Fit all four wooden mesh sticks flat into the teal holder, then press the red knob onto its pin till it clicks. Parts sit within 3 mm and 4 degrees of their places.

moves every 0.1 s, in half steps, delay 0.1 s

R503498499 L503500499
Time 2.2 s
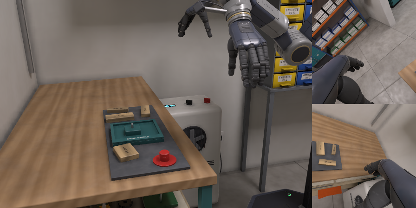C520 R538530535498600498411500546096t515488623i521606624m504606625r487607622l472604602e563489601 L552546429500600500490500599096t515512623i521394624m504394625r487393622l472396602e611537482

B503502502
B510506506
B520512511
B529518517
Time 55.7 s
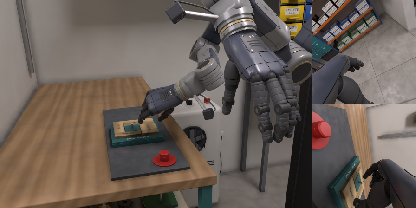C520 R495586458464574557411492454033t515514625i515581625m507544574r490540566l479539560e545545519 L535546358500600500468500595096t515512623i521394624m504394625r487393622l472396602e580537422

R524496429500446492500t501516498i501484498m500500498r500501498l500500498
R524498429500446492500t500502500i500497500m499500500r500501500l500500499
R524500429500448492500t501515498i501486498m500500499r500500499l500500499
R524504429500448492500t500494501i499507501m500500502r500500501l500500501e464476496
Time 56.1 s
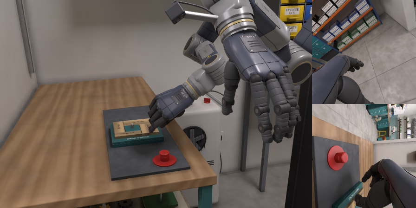C520 R499585441448576539437497423020t515522624i516571625m506544573r490541565l479539559e540542520 L535547357500600500468500595096t515512623i521394624m504394625r487393622l472396602e580537422

R522508433502448494500m500500501
R517518445502458496500
R514524459500472496500
R507516480500486496500
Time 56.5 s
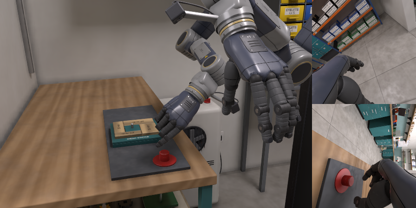C520 R503589427441578521466500406027t515518625i515576625m506544574r490541566l478539559e533537518 L535547357500600500468500595096t515512623i521394624m504394625r487393622l472396602e580537422

hold
hold
R502498502498500500500
hold
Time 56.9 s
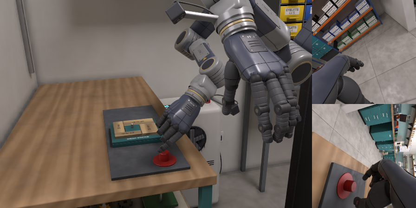C520 R504590425442579519470501405028t515517625i515576625m506544574r490541566l478539559e532537518 L535547358500600500468500595096t515512623i521394624m504394625r487393622l472396602e580537422

R502500500
R502504500t500507500i500496500
R502524502i500495500
R504542504t500507500i500495500
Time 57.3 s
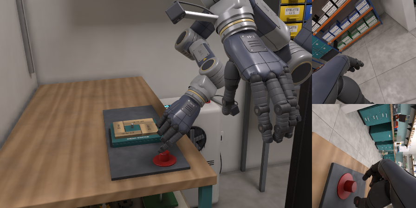C520 R504591425442579519470500405024t515520625i515575625m506544574r490541566l478539559e533537518 L535547357500600500468500595096t515512623i521394624m504394625r487393622l472396602e580537422

R504540502t500506500i500495500
R502528500t500505500i500495500
R502514500t500505500i500495500
R500506502t500505500i500495500
